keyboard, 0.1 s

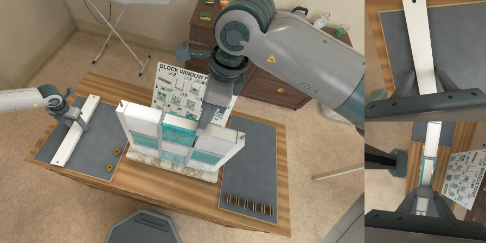R 102 402 246, -1 100 0, 24 0 97, 56. L -458 852 413, 0 100 0, 98 0 -19, 69. Base. Camera 878, 9 87 48, 100 -10 0

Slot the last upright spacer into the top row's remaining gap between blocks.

R> f10 x10
